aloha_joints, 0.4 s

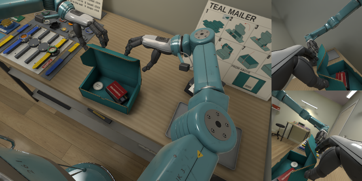R joints 79 22 -72 40 138 -82 -71, 551 -88 200, -28 47 -84, 12 88 45, 68, tips 15 4 125, 21 88 125, 4 87 125. L joints 83 30 -86 57 -30 66 111, 543 81 200, -23 -50 -84, -21 86 -46, 67, tips 15 -5 125, 21 -88 126, 4 -87 125. Torso joints 359. Base. Camera 184 -244 652, 48 20 -86, 43 -90 4
[1.445, 0.527, -1.503, 0.990, -0.517, 1.148, 1.940, 0.70, 0.015, -0.005, 0.125, 0.021, -0.088, 0.126, 0.004, -0.087, 0.125, 1.381, 0.377, -1.249, 0.705, 2.405, -1.425, -1.233, 0.71, 0.015, 0.004, 0.125, 0.021, 0.088, 0.125, 0.004, 0.087, 0.125, 0.359, 0.000, 0.000, 0.000]

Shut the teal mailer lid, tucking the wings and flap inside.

[1.366, 0.633, -1.472, 1.198, -0.496, 0.935, 1.950, 0.68, 0.015, -0.004, 0.125, 0.021, -0.088, 0.126, 0.004, -0.085, 0.125, 1.266, 0.511, -1.197, 0.977, 2.424, -1.211, -1.172, 0.65, 0.015, 0.007, 0.125, 0.021, 0.086, 0.124, 0.004, 0.084, 0.125, 0.359, 0.000, 0.000, 0.000]
